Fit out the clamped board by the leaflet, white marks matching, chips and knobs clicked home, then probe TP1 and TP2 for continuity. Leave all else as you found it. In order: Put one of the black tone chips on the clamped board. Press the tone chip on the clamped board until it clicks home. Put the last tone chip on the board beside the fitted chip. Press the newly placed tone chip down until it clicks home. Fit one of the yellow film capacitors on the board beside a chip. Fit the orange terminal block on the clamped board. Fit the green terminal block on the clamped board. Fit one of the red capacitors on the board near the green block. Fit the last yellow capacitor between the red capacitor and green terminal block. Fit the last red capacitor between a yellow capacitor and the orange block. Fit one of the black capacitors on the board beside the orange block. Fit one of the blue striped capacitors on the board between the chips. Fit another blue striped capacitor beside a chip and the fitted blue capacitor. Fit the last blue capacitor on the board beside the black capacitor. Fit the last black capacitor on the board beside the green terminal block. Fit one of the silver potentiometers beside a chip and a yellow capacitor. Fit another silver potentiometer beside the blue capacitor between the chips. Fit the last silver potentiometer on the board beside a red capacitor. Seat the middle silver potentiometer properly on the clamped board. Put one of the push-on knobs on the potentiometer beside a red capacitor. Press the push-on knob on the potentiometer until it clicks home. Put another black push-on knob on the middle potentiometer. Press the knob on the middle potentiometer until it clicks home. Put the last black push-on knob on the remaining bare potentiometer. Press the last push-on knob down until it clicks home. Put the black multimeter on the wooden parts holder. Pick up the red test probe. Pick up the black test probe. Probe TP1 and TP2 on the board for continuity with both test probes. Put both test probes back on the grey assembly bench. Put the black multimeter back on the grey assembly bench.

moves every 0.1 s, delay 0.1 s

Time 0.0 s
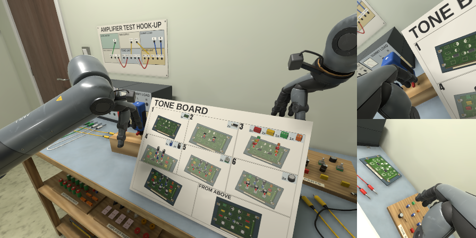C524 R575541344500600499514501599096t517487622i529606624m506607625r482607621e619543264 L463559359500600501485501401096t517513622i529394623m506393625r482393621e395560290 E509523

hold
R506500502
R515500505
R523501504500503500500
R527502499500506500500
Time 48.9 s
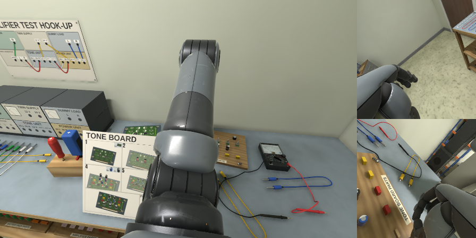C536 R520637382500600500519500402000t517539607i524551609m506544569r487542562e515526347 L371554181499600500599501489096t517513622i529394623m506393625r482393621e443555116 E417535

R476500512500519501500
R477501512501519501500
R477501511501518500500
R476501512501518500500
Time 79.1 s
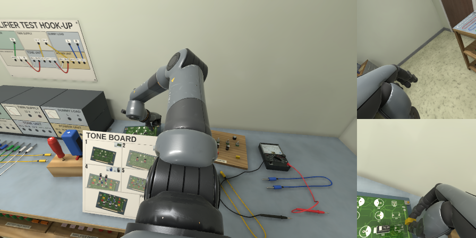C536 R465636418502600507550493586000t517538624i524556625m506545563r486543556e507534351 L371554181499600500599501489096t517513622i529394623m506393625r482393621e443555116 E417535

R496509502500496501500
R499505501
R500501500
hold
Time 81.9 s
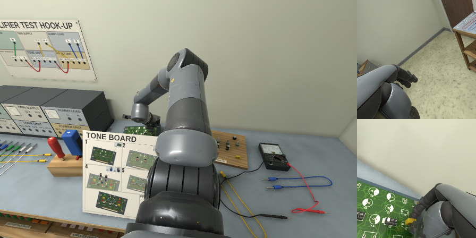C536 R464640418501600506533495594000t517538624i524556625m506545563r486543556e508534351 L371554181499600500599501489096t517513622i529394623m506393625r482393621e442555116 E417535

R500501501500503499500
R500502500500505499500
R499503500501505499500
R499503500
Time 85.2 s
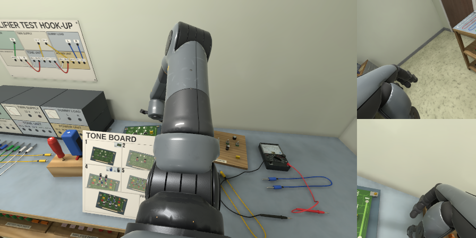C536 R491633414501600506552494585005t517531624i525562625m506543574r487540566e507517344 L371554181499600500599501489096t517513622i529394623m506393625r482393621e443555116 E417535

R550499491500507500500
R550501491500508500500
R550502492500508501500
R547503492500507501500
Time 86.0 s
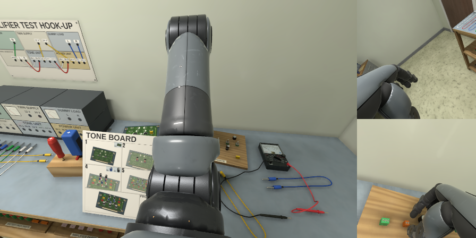C536 R530636408501600505568496573004t517532624i525562625m506543575r487540567e508514342 L371554181499600500599501489096t517513622i529394623m506393625r482393621e442555116 E417535

hold
hold
hold
hold
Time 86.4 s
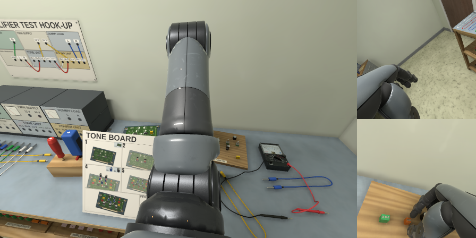C536 R531639407501600505568496573004t517532624i525562625m506543575r487540567e508517343 L371554181499600500599501489096t517513622i529394623m506393625r482393621e443555116 E417535

hold
R501505503t500497500i500502500
R502510506
R502510504
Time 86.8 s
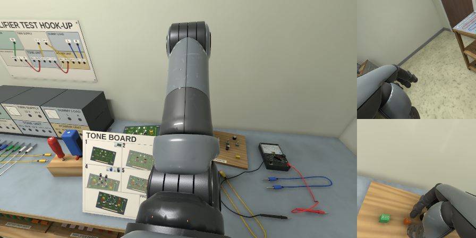C536 R531640408501600505568496573005t517531624i525562625m506543575r487540567e508517344 L371554181499600500599501489096t517513622i529394623m506393625r482393621e443555116 E417535

R501508501
R500504501500499500500
R500501500
hold
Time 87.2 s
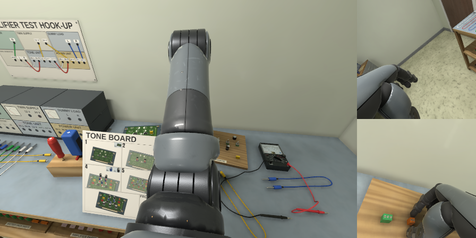C536 R532643409501600505568496574008t517529624i525563625m506543575r487540567e509520345 L371554181499600500599501489096t517513622i529394623m506393625r482393621e443555116 E417535

hold
Rt500504500i499495500
Rt500507500i499493500
Ri499493500
Rt500506500i499492499
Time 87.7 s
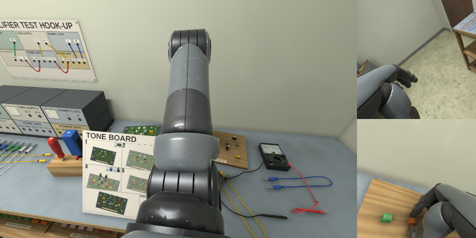C536 R532643409501600505567496574004t517532624i525560626m506543575r487540567e509520345 L371554181499600500599501489096t517513622i529394623m506393625r482393621e443555116 E417535

Rt500502499i499495499
Rt501506498i499492497m500500499r500500499
Rt502511496i499488495m500500497r500500497
Rt502514495i499486494
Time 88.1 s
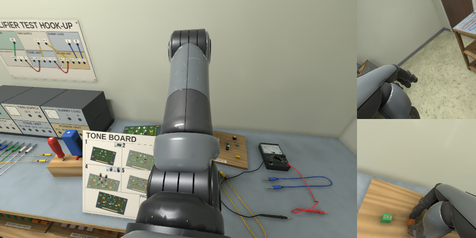C536 R532643409501600505567496574000t516534624i524556626m506543575r487540567e509520345 L371554181499600500599501489096t517513622i529394623m506393625r482393621e443555116 E417535

Rm500500497r500500497
Rm500500497r500500497
Ri499486494m500500497r500500497
Rm500500497r500500497
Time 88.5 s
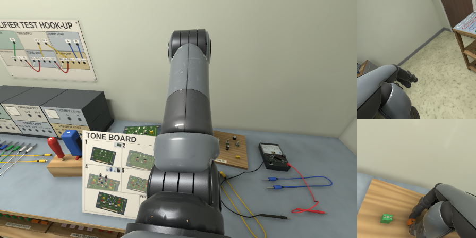C536 R532643409501600505567496574000t516536623i524556625m506543571r487540563e509520345 L371554181499600500599501489096t517513622i529394623m506393625r482393621e443555116 E417535

hold
Rm500500497r500501497
R500496499
R500491499
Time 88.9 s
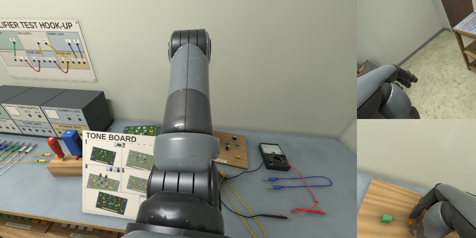C536 R532643409501600505567496574000t516537623i524556625m506544568r487541559e509520345 L371554181499600500599501489096t517513622i529394623m506393625r482393621e443555116 E417535

R500484499t503511497m500500497r500501498
R498478501
R486478505500498500500
R472481510499496499500t504512496m500501499r500501500
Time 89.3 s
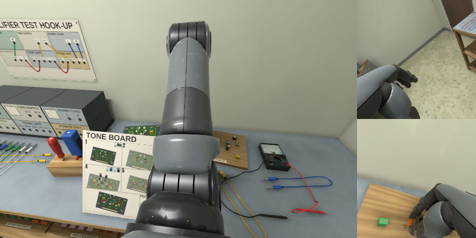C536 R531637409501600505567496574000t515536623i524555625m506544564r487542557e508516342 L371554181499600500599501489096t517513622i529394623m506393625r482393621e443555116 E417535

R460487514499495499500
R454494517499494500500
R451498518499493500500
R452499518499493499500
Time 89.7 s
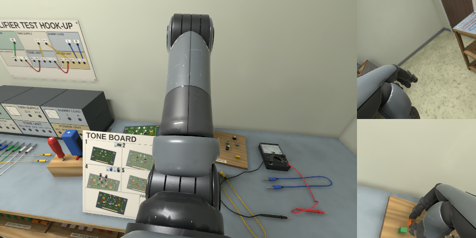C536 R516631414501600504562496578000t516536623i524556625m506544563r486543557e509514341 L371554181499600500599501489096t517513622i529394623m506393625r482393621e443555116 E417535

R451500517499494499500
R451501517500494500500
R452502517500493500500
R451503517500493500500
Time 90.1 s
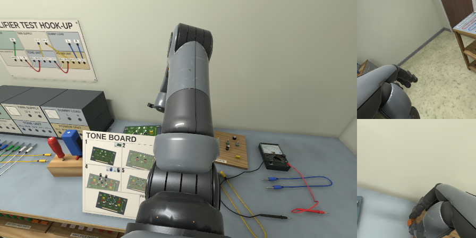C536 R494631422502600502554497584000t516536623i524556625m506544563r486543557e508520345 L371554181499600500599501489096t517513622i529394623m506393625r482393621e443555116 E417535

R451505517500493500500
R452506517500493499500
R455507516500494499500
R460509514500495500500
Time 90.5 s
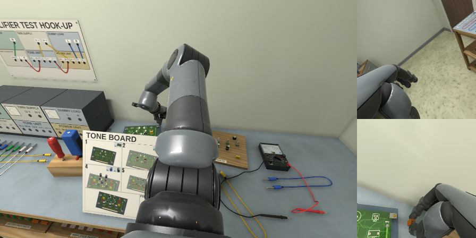C536 R473633429503600501545498589000t516536623i524556625m506545563r486543557e508533351 L371554181499600500599501489096t517513622i529394623m506393625r482393621e443555116 E417535

R473513509500496500500
R487516503
R496512501
R500504500
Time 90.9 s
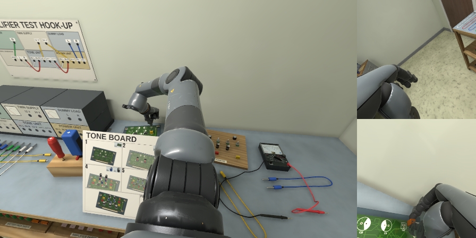C536 R461638432503600500540499592000t516536623i524556625m506545563r486543557e506547354 L371554181499600500599501489096t517513622i529394623m506393625r482393621e443555116 E417535

hold
hold
R500502500500499499500
R500504501499498499500
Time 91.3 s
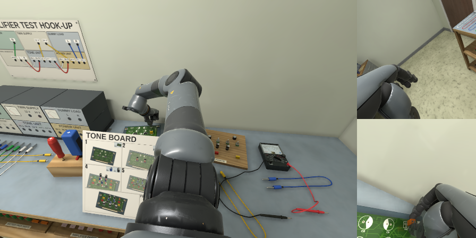C536 R461639433503600501540498592000t516536623i524556625m506545563r486543557e505548355 L371554181499600500599501489096t517513622i529394623m506393625r482393621e443555116 E417535

R500504501t505512496i499486494
R500503500
R500502500
R500503500
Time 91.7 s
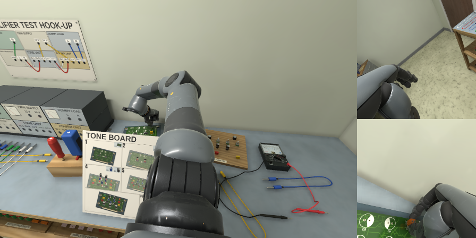C536 R461641433504600500538499592000t516536623i524556625m506544563r486543557e505549355 L371554181499600500599501489096t517513622i529394623m506393625r482393621e443555116 E417535

R500504500
R500504500
hold
hold
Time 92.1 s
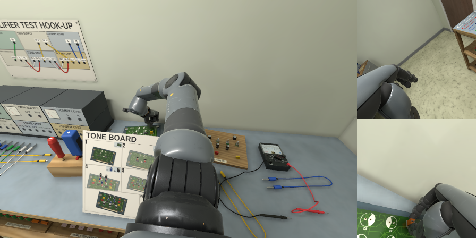C536 R461642433504600500538499592000t517536623i524556625m506545563r486543557e505550355 L371554181499600500599501489096t517513622i529394623m506393625r482393621e443555116 E417535

R500500499
hold
Rt503509498i499489496
Rt501503500i500496499
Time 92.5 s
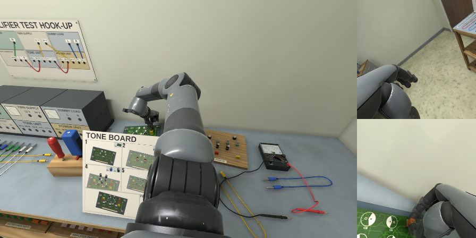C536 R461642433504600500538498592000t517536623i524556625m506545563r486543557e505550355 L371554181499600500599501489096t517513622i529394623m506393625r482393621e443555116 E417535

Rt500499500i500501500
Rt500499500
Rt500498499i500501499
Rt500497500i500502500
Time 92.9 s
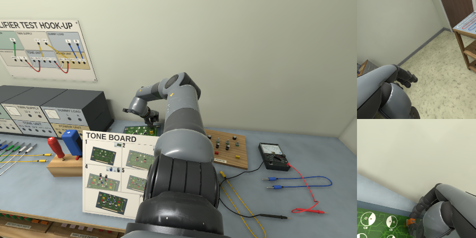C536 R461642433504600500538498592000t516535623i524558625m506545563r486543557e505550355 L371554181499600500599501489096t517513622i529394623m506393625r482393621e443555116 E417535

Rt500496500i500503500
hold
Rt500499500i500502500m500500501r500500501
Ri500502500m500499503r500499502
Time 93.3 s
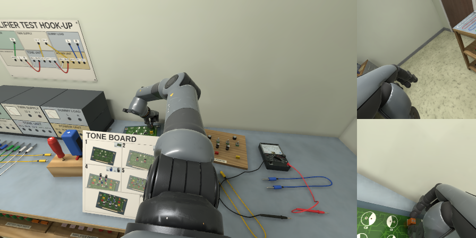C536 R461642433504600500538499592005t516531623i525560625m506545563r486543557e505550355 L371554181499600500599501489096t517513622i529394623m506393625r482393621e443555116 E417535

Rm500500506r500498506
Rm500499507r500498507
R500499500m500500506r500499506
R500494500m500500505r500499504
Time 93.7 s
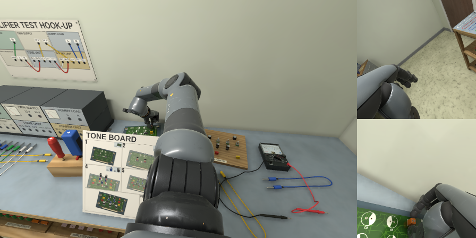C536 R461642433504600500538499592005t516531623i525562625m506544569r487541562e505550355 L371554181499600500599501489096t517513622i529394623m506393625r482393621e443555116 E417535

R502489500m500500504
R508484497500501500500
R517482493501503500500r500500501
R531485488501506500500
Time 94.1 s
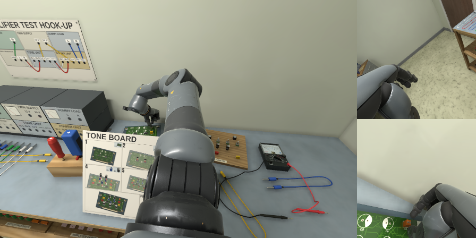C536 R462638432504600500539498592005t516531623i525562625m506543575r487540566e506546354 L371554181499600500599501489096t517513622i529394623m506393625r482393621e443555116 E417535

R543490483501508501500
R549493481501508502500
R550495481500508502500
R551496481500509501500e502471486
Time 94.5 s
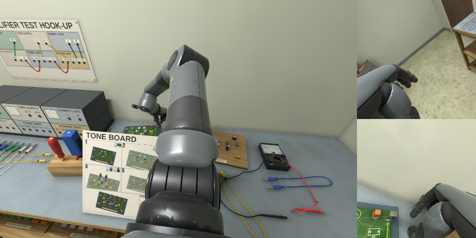C536 R479634426503600503548497588005t516531623i525562625m506543575r487540567e508529350 L371554181499600500599501489096t517513622i529394623m506393625r482393621e442555116 E417535

R551498480501509501500e503477488
R550500480501509501500
R550501481501509500500
R548503481501509500500
